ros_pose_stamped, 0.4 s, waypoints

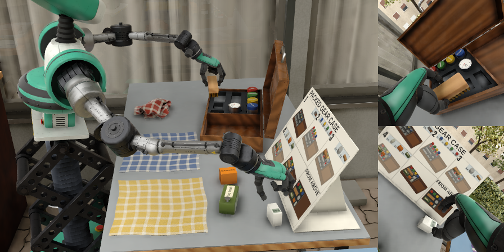R 512 -713 921, 16 -2 -99, 98 -12 16, 47, tips 15 16 125, 24 78 126, 7 78 126, -10 40 66, -22 39 59. L 624 39 957, 7 -2 -100, -95 32 -8, 35, tips 15 -21 124, 24 -71 126, 6 -71 125, -10 -42 56, -22 -41 51. Base. Camera -50 -1663 1702, 28 84 -46, 94 -33 -3
right_pose: {position: {x: 0.5115, y: -0.7126, z: 0.9208}, orientation: {x: 0.747, y: 0.660, z: 0.053, w: 0.062}}
right_gripper: {position: 0.0469}
right_thumb: {thumb_x: 0.0150, thumb_y: 0.0157, thumb_z: 0.1247}
right_index: {index_x: 0.0235, index_y: 0.0776, index_z: 0.1257}
right_middle: {middle_x: 0.0067, middle_y: 0.0776, middle_z: 0.1259}
right_ring: {ring_x: -0.0096, ring_y: 0.0403, ring_z: 0.0658}
right_little: {little_x: -0.0216, little_y: 0.0391, little_z: 0.0594}
left_pose: {position: {x: 0.6244, y: 0.0394, z: 0.9569}, orientation: {x: -0.584, y: 0.811, z: -0.031, w: 0.022}}
left_gripper: {position: 0.0348}
left_thumb: {thumb_x: 0.0147, thumb_y: -0.0213, thumb_z: 0.1243}
left_index: {index_x: 0.0238, index_y: -0.0710, index_z: 0.1256}
left_middle: {middle_x: 0.0064, middle_y: -0.0711, middle_z: 0.1251}
left_ring: {ring_x: -0.0104, ring_y: -0.0421, ring_z: 0.0560}
left_little: {little_x: -0.0219, little_y: -0.0409, little_z: 0.0511}
base: {forward: 0.0000, left: 0.0000, turn_left: 0.000}

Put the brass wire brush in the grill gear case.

right_pose: {position: {x: 0.5115, y: -0.7127, z: 0.9206}, orientation: {x: 0.747, y: 0.660, z: 0.053, w: 0.062}}
right_gripper: {position: 0.0470}
right_thumb: {thumb_x: 0.0149, thumb_y: 0.0160, thumb_z: 0.1247}
right_index: {index_x: 0.0235, index_y: 0.0774, index_z: 0.1257}
right_middle: {middle_x: 0.0068, middle_y: 0.0775, middle_z: 0.1259}
right_ring: {ring_x: -0.0097, ring_y: 0.0404, ring_z: 0.0654}
right_little: {little_x: -0.0213, little_y: 0.0393, little_z: 0.0592}
left_pose: {position: {x: 0.7124, y: 0.0253, z: 0.9445}, orientation: {x: -0.521, y: 0.853, z: -0.037, w: 0.021}}
left_gripper: {position: 0.0202}
left_thumb: {thumb_x: 0.0169, thumb_y: -0.0411, thumb_z: 0.1201}
left_index: {index_x: 0.0226, index_y: -0.0606, index_z: 0.1234}
left_middle: {middle_x: 0.0060, middle_y: -0.0614, middle_z: 0.1221}
left_ring: {ring_x: -0.0107, ring_y: -0.0423, ring_z: 0.0558}
left_little: {little_x: -0.0214, little_y: -0.0409, little_z: 0.0510}
